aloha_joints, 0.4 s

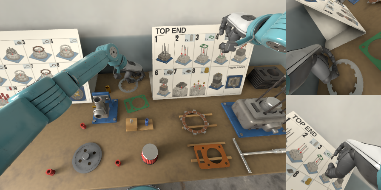R joints 71 65 -51 125 33 -72 59, 577 -305 1051, 45 -5 -89, 89 -6 45, 18, tips 17 23 106, 17 70 108, 6 43 74. L joints 76 1 -65 34 82 -54 -44, 643 2 799, 0 0 -100, -43 90 0, 2, tips 17 -33 107, 22 -58 108, 6 -43 66. Torso joints 255. Base. Camera 164 -5 1302, 61 -4 -79, -7 -100 0
[1.329, 0.015, -1.130, 0.599, 1.424, -0.950, -0.764, 0.02, 0.017, -0.033, 0.107, 0.022, -0.058, 0.108, 0.006, -0.043, 0.066, 1.237, 1.141, -0.882, 2.177, 0.571, -1.261, 1.029, 0.19, 0.017, 0.023, 0.106, 0.017, 0.070, 0.108, 0.006, 0.043, 0.074, 0.255, 0.000, 0.000, 0.000]

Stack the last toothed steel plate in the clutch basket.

[1.361, 0.062, -1.133, 0.715, 1.400, -1.000, -0.667, 0.00, 0.021, -0.046, 0.099, 0.021, -0.045, 0.101, 0.006, -0.044, 0.063, 1.236, 1.141, -0.882, 2.178, 0.570, -1.261, 1.029, 0.19, 0.017, 0.023, 0.106, 0.016, 0.070, 0.108, 0.006, 0.043, 0.074, 0.255, 0.000, 0.000, 0.000]
